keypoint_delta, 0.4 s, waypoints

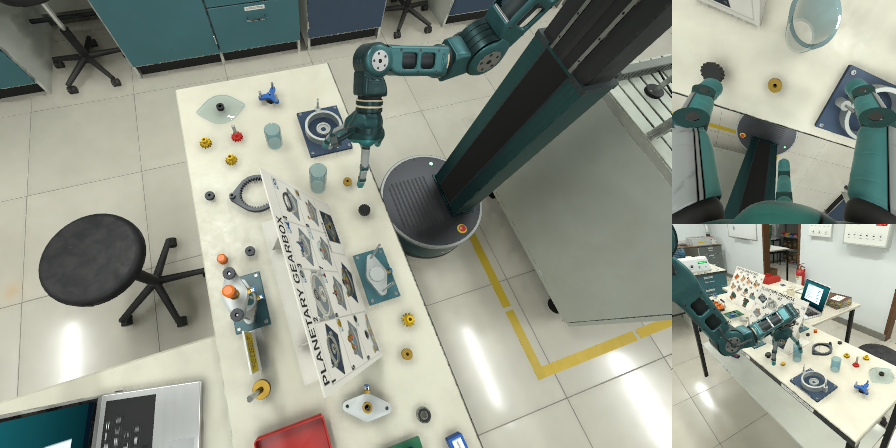R 92 685 468, -9 100 -3, -15 2 99, 148, tips 0 -84 153, 73 42 153, -73 42 153. Base. Camera 787, 6 93 37, 100 -6 0

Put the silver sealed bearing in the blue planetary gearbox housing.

R503493499495500514502500483t500512500i490494500m510494500
